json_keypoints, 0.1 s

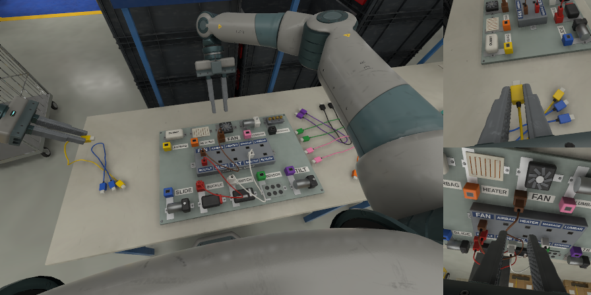R 596 -96 161, -56 -1 -83, 0 -100 1, 33. L 544 369 174, 0 -69 -72, -100 -1 0, 19. Base. Head -11 57. Camera 125 -10 644, 53 -10 -84, -19 -98 0
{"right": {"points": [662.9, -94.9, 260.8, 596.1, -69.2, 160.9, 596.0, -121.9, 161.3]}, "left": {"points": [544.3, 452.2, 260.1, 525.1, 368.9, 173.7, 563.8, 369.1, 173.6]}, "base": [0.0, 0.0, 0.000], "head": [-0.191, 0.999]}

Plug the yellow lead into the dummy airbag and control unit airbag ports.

{"right": {"points": [662.9, -95.1, 260.7, 596.1, -69.4, 160.8, 596.1, -122.2, 161.2]}, "left": {"points": [541.6, 453.7, 332.4, 543.8, 374.5, 241.7, 563.8, 377.6, 241.7]}, "base": [0.0, 0.1, 0.000]}
